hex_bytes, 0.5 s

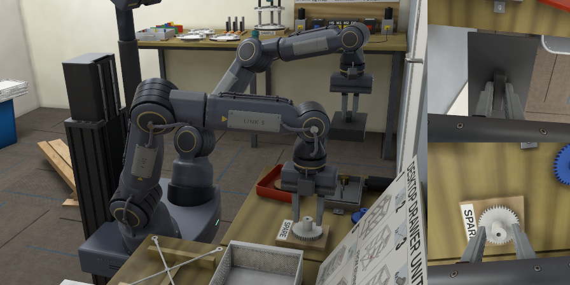R 178 547 876, 0 100 0, 94 0 -35, 38. L 366 455 1263, 0 100 0, -94 0 34, 15. Base. Camera 598, -2 38 92, 100 5 0

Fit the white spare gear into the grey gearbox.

802804881800800800A82800800800800800800FEE800800800
